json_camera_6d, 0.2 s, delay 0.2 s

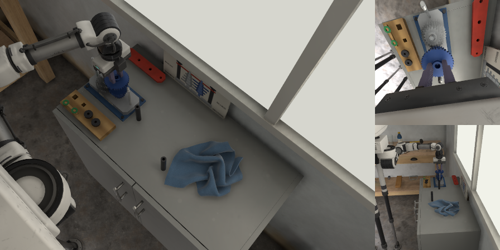R -231 -157 1097, -7 44 90, 65 -66 37, 23. Base. Camera 1081, 7 -44 -90
{"arm": {"position": [-0.231, -0.157, 1.097], "rotation": [-0.756, -0.609, 0.239, 0.651, -0.662, 0.372], "gripper": 0.023}, "base": [0.000, 0.000, 0.000]}

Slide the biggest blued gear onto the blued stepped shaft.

{"arm": {"position": [-0.231, -0.155, 1.102], "rotation": [-0.762, -0.603, 0.235, 0.644, -0.667, 0.375], "gripper": 0.000}, "base": [0.000, 0.000, 0.000]}
